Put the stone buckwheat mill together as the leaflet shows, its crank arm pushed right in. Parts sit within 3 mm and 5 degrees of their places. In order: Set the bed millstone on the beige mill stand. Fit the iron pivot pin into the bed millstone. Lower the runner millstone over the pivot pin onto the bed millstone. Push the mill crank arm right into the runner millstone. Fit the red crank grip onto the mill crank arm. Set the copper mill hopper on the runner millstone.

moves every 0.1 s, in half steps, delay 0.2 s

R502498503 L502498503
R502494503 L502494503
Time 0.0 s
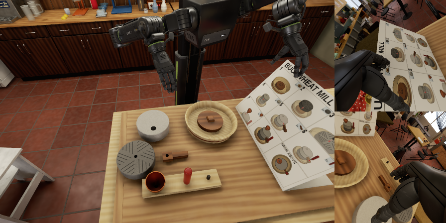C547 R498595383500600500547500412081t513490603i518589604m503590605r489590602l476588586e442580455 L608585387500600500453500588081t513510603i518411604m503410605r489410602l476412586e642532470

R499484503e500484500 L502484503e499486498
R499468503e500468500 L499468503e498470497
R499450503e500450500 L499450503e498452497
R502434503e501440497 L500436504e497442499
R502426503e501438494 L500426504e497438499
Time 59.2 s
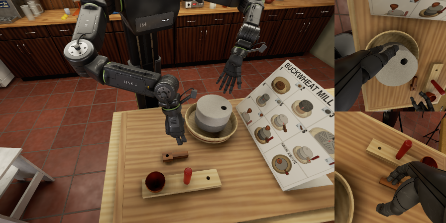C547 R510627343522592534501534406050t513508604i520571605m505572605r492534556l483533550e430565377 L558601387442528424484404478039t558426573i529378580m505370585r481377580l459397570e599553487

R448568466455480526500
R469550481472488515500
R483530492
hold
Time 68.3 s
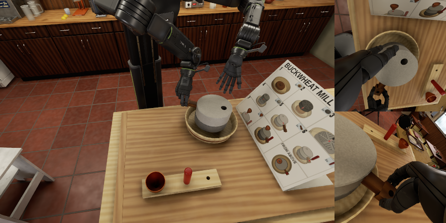C547 R519628389504600499464500407028t512519604i519559606m505559605r491536547l482535543e475535387 L558601387442528423484404478040t558426573i529378579m505369583r481377580l459397570e599552487

R510498496e504504502
Re504504502
hold
hold
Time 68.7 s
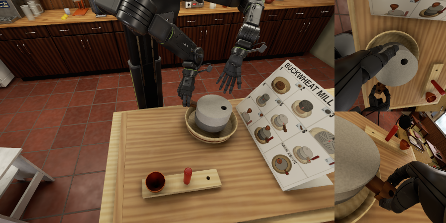C547 R521628389504600499464500407028t512519604i519559606m505559605r491536547l482535543e476536387 L558601387442528423484404478040t558426573i529378579m505369583r481377580l459397570e599552487

hold
hold
R494498487499486498500e484502489
R489498474499472498500
R483498461499460498500
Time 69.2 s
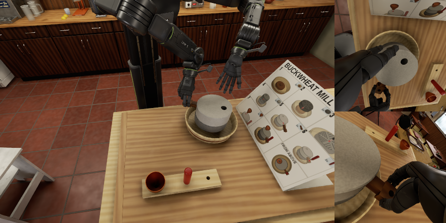C547 R521628389504600499464500407028t512519604i519559606m505559605r491536547l482535543e476536387 L558601388442528424484404478040t558426573i529378579m505369583r481377580l459397570e599553487

R482498452500454500500e451490471
R483500447500450500500e446492470
R486500447500450500500e438498468
R490500447499450498500e436506469
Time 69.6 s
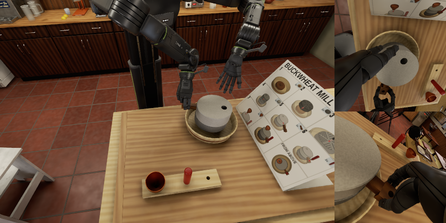C547 R520628383504600499483500401028t513517604i519558605m505557605r491536547l482535543e471535384 L558601388442528423484404478040t558426573i529378579m505369583r481377580l459397570e599553487

R495498447499450498500t503537485i500483494e429512469
R497498450499452498500e434520473
R498498456499458498500e438524477
R500498469497472499500e461518487
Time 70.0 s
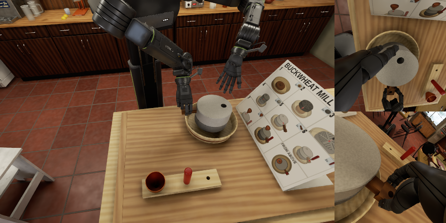C547 R519628375504600501509500400028t513517605i520557605m505557605r491536547l482535543e462535379 L558601388442528423484404478040t558426573i529378579m505369583r481377580l459397570e599552487

R499498484497486499500e476516492
R498498504497506499500e493520497
R496498519499520498500e503522501
R495500522500520500500
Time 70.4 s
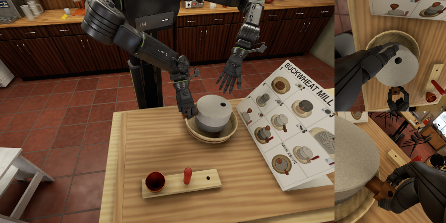C547 R519628371504600501523500403028t514517605i521557605m505557605r491536547l482535543e454538376 L558601388442528423484404478040t558426573i529378579m505369583r481377580l459397570e599552487

hold
R499498510500502500500
R502498503
R503498501500496500500
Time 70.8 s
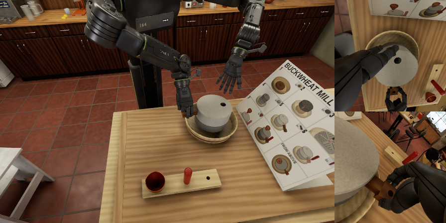C547 R519628373504600500514500401028t513518604i521558605m506558605r491536547l482535543e455540376 L558601387442528424484404477040t558426573i529378579m505369583r481377580l459397570e599552487

hold
hold
hold
hold
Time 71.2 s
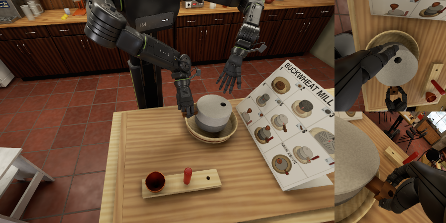C547 R519628373504600500515500401028t513518604i521558605m506558605r491536547l482535543e455540376 L558601387442528424484404478040t558426573i529378579m505369583r481377580l459397570e599552487

hold
hold
Rt501520495i498491498m499491497
Rt499500500i500499500m500499500
